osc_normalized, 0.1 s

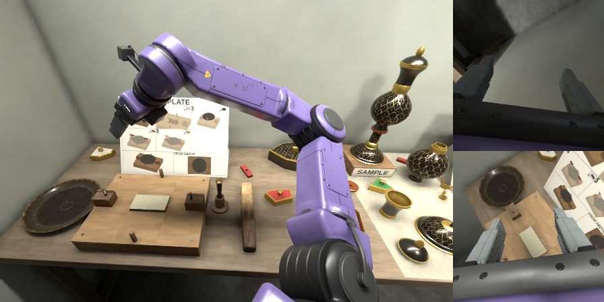R 544 -257 326, 70 14 -70, 20 -98 0, 70. L 439 414 298, 7 -8 -99, 7 100 -7, 94. Base. Head -52 37. Camera 103 -68 564, 50 -62 -60, -78 -62 0

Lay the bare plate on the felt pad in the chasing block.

[0.000, 0.000, 0.000, 0.000, 0.000, 0.000, -0.50, 0.212, -0.241, -0.142, -0.139, -0.082, -0.021, -1.00, 0.000, 0.000, 0.000, 0.000, 0.000]
